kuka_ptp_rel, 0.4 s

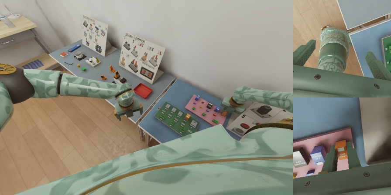R joints 11 73 -53 64 102 -55 58, 233 -633 36, -7 -5 -100, -84 -54 8, 20. L joints 86 4 -121 95 -118 70 -105, 347 -8 157, 0 0 -100, 0 -100 0, 110. Torso joints 554. Base. Camera 85 -21 700, 54 -17 -83, -30 -96 0

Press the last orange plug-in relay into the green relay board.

R: PTP_REL {A1 -0.37, A2 1.93, A3 0.06, A4 2.48, A5 0.36, A6 -0.25, A7 1.26}
R: GRIP(0.0)
L: PTP_REL {A1 0.02, A2 0.07, A3 -0.01, A4 0.11, A5 -0.05, A6 -0.03, A7 0.06}
